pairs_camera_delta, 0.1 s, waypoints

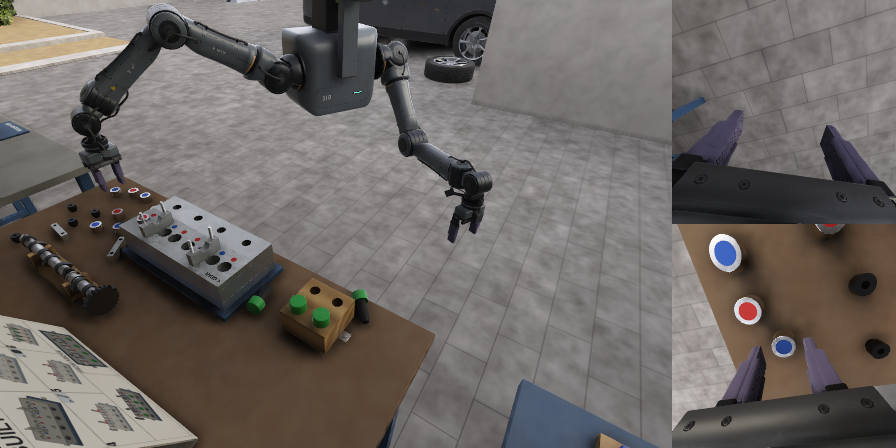R -727 -132 1164, -1 79 61, -55 50 -66, 47. L 446 35 1264, -1 79 61, 86 -30 40, 94. Base. Camera 1526, 1 -79 -61

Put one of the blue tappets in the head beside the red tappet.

R: position x=+0 y=+10 z=+8 rotation rx=-0.2 ry=+0.4 rz=+0.3 | L: position x=+0 y=-1 z=-1 | base forward=+0 left=+0 turn_left=+0.0
